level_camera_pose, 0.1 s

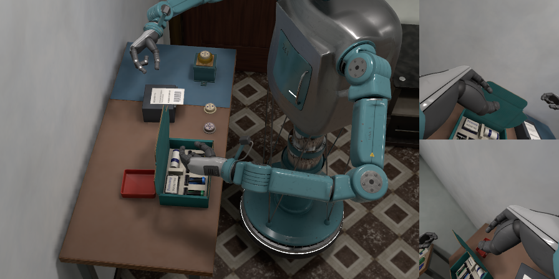R -189 1101 1197, 37 31 -87, -92 0 -39, 14, tips 15 26 125, 15 67 126, 6 44 74. L -53 1101 877, -37 31 87, 92 0 39, 14, tips 15 -27 124, 15 -68 126, 6 -44 74. Base. Camera 2213, 0 77 63, 100 0 0
R453775549537531413408500461014t500500500i500500500m500500500 L487775469463531587592500539014t500500500i500500500m500500500 B500500500

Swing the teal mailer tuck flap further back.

L487775469463531588592500539014 B499516486
